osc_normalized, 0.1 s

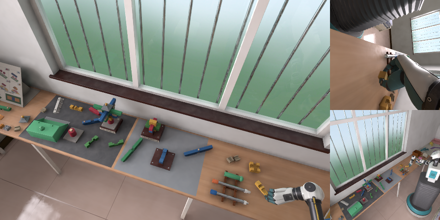R 453 -421 61, 50 23 -84, -39 92 1, 8, tips 15 31 124, 16 65 125, 7 44 63, -10 41 57, -22 41 52. Base. Camera 103 215 1228, 64 -5 -77, -3 -100 4

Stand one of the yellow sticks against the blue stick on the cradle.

[0.023, 0.044, 0.043, -0.011, 0.067, -0.098, 1.00, 0.000, 0.000, 0.000, 0.000, 0.000, 0.000, 0.000, 0.000, 0.000, -0.006, 0.007, -0.007, 0.000, 0.000, 0.000, 0.000, 0.000, 0.000]
